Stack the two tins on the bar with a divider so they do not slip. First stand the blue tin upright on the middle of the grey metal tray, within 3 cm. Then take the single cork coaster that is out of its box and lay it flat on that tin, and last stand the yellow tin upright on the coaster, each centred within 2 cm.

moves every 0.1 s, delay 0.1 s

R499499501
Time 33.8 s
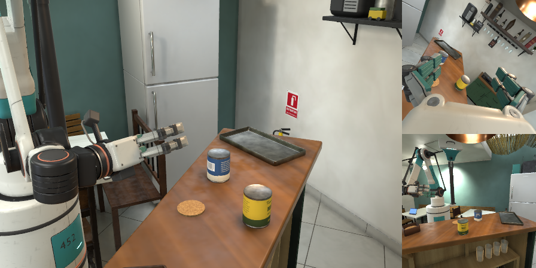C522 R478577435562507578573459445120e399487446

R499501507500500502500
R503505514500500505500
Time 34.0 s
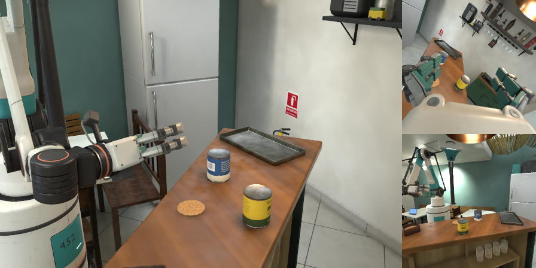C522 R477577435562507578573460445120e399487446

R508510523500500508500
R510514531500501512500
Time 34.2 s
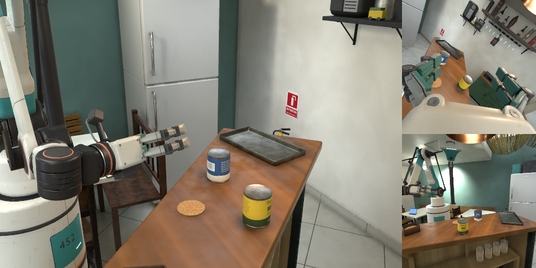C522 R478579439562510578575464445120e399487447

R510517537499501515500
R510518540498501516500
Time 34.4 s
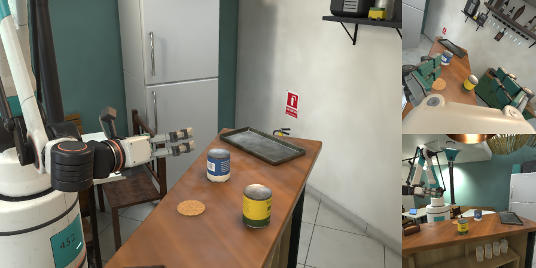C522 R481582446561516578578472445120e400486450

R511519540497502517500
R511519540496502517500
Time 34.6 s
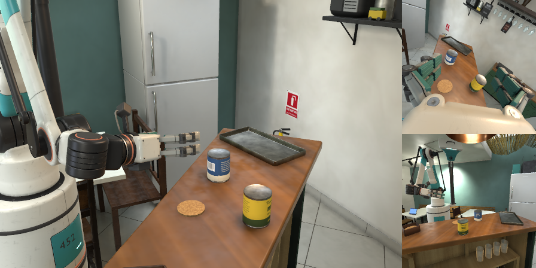C522 R484587455559525577581481444120e400485455

R511520541495502517500
R512521542494502516500
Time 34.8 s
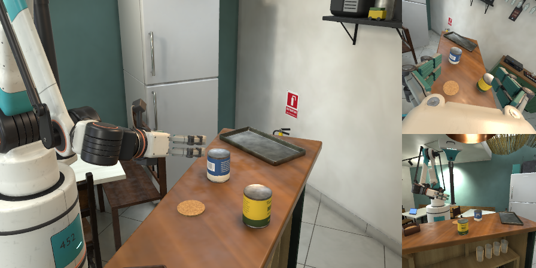C522 R487591464556535575582490444120e400484460

R512521543493502515500
R512520543492502513500
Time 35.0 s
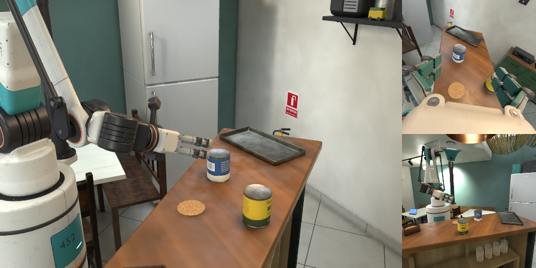C522 R490597474552545573582498443120e399483464

R512520542492502510500
R512521542491502508500
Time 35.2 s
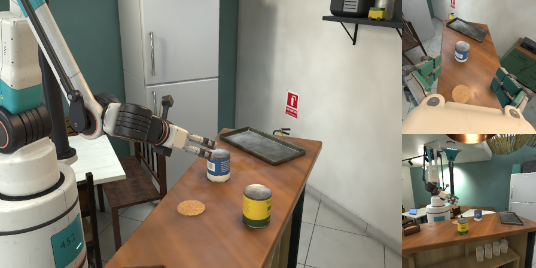C522 R494601484548554569581502442120e399482468

R512520540491501507500
R512519539493500505500
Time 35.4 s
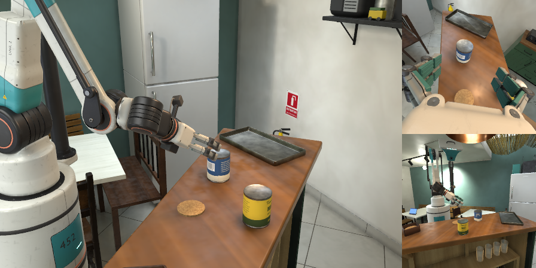C522 R497607493545561565581503441120e401482471

R511517535494500503500
R509515529495500501500
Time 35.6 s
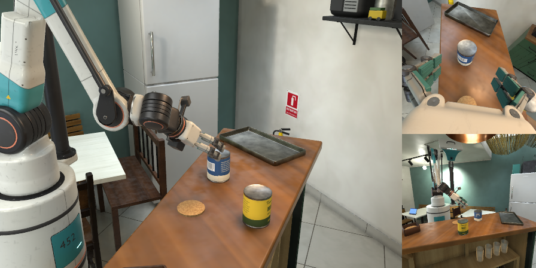C522 R500611502543566562581503441120e404483474

R507511522496500500500
R505508516
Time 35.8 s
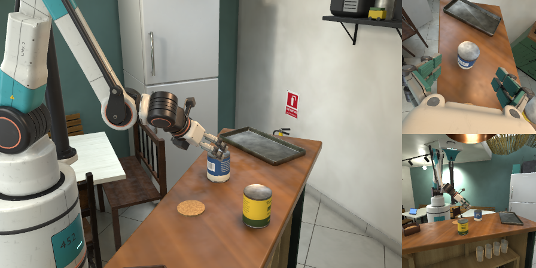C522 R502615508543568559581501441120e408484476

R502505510499500500500
hold
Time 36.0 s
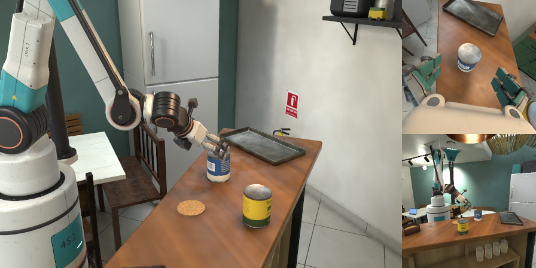C522 R503617511543569558580500441120e411485477

hold
hold
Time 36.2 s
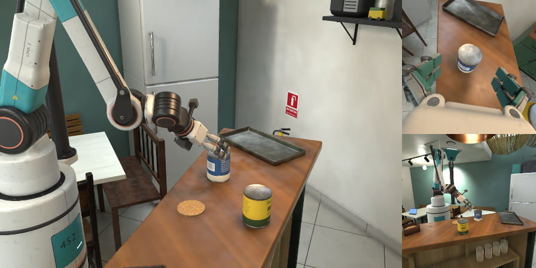C522 R503617512543570558580500441120e411485478

hold
hold
R498497499
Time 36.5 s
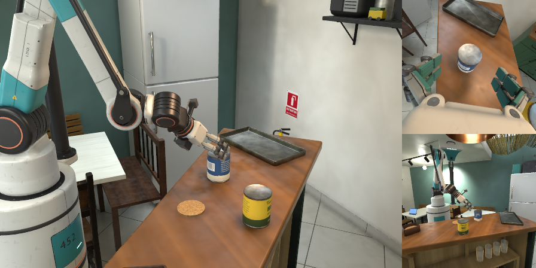C522 R503617512543569558580500441120e411485478

hold
hold
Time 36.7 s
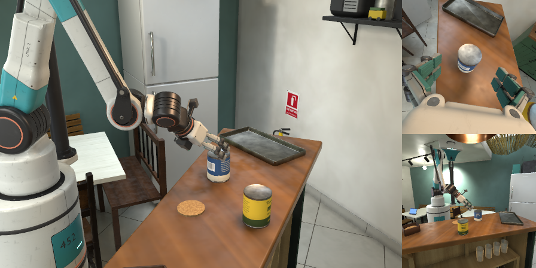C522 R503617512543569558580500441120e411485478

hold
R499500500500500500486
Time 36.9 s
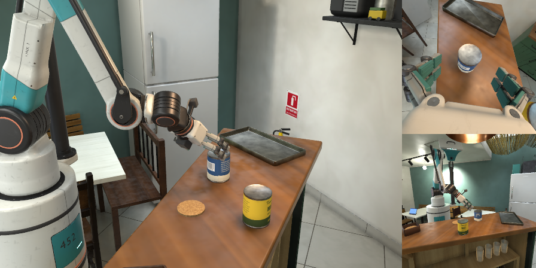C522 R503616512543569558580500441120e411485478

R501505504
R505511509
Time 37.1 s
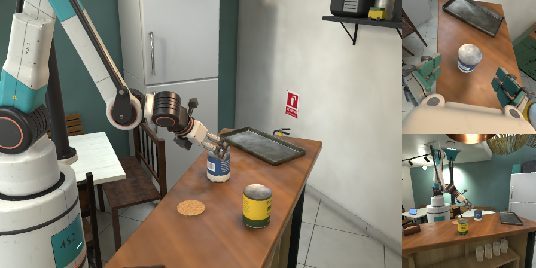C522 R503617512543570558580500441120e411485478

R510517514
R512521517
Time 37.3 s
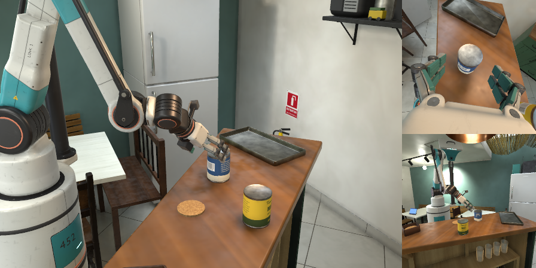C522 R505619514543569558580500441106e415486478

R511521517
R509519516
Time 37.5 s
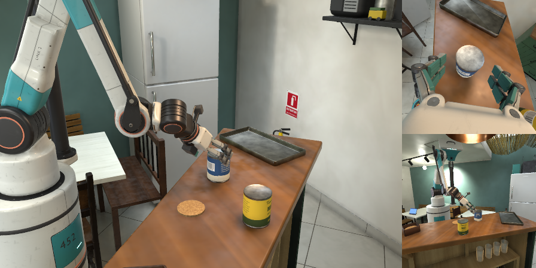C522 R508624518543569558580500441106e423490480

R507516514
R506512510
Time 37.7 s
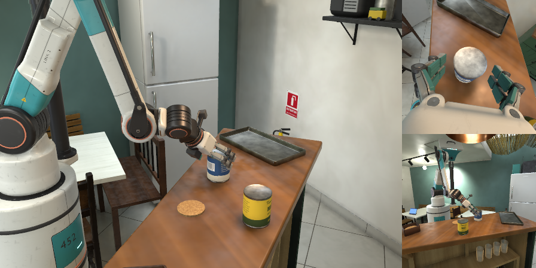C522 R511629522543569558580500441106e429493482

R504508507
R502505504
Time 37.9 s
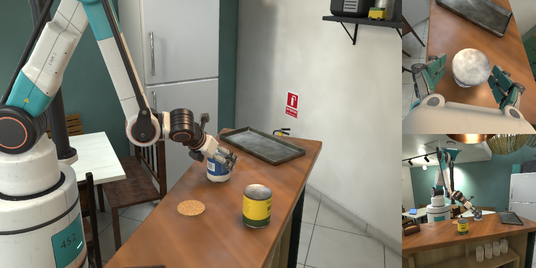C522 R512633524543569558580500441106e434496483

hold
hold
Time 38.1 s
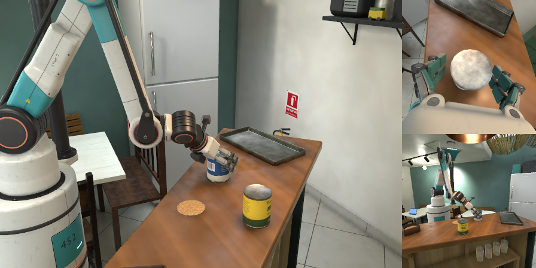C522 R513634526543570558580500441106e435497484

hold
hold
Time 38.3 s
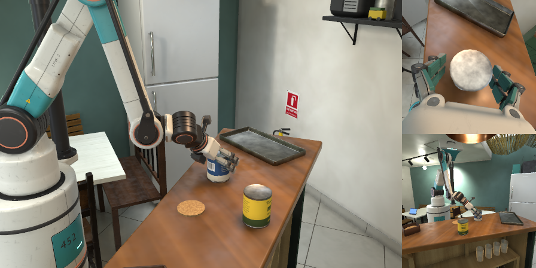C522 R513634526543570558580500441106e436497484

R499499500500499499460
R499499500500499499460
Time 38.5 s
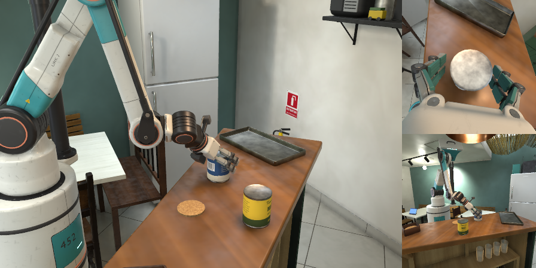C522 R513634526542570558580500441106e436497484

R498498499500500500460
R498498499500500500460
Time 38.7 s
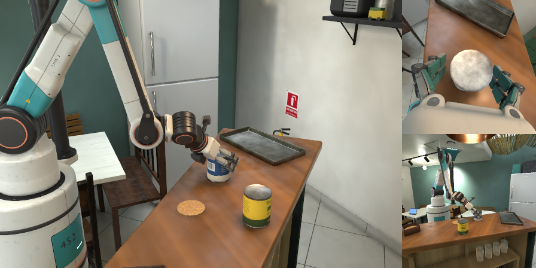C522 R513634526543569558581500441102e436497484

R498498499500500500460
R499499499500500500490
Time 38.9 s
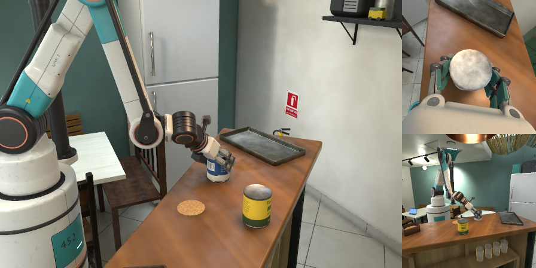C522 R513634526542569558581500441074e436497484

R499499499500500500490
R499499499500500500490
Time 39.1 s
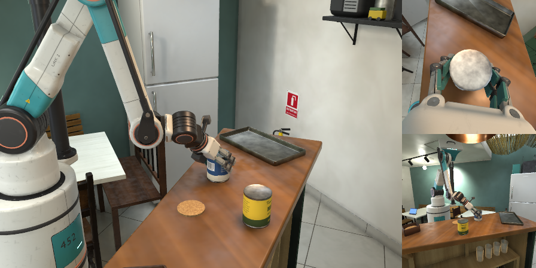C522 R513634526542569558581500441074e436497484

hold
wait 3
R500491501
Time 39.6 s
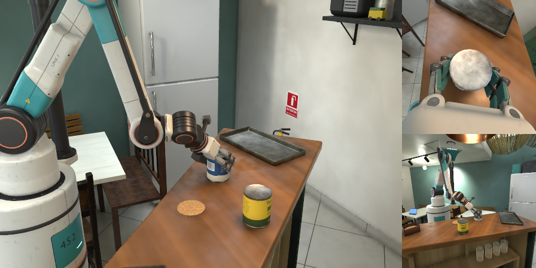C522 R513634526542569558581500441074e436497484

R502484505
R507479513
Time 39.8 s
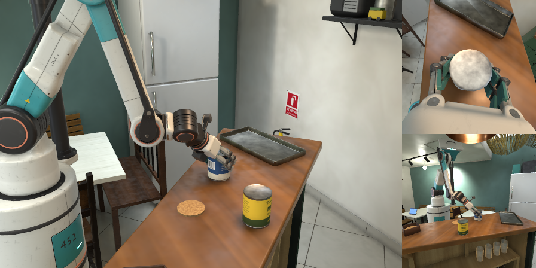C522 R514632526542570558581500441074e434496484

R513476521500500500500
R520478529499500501500
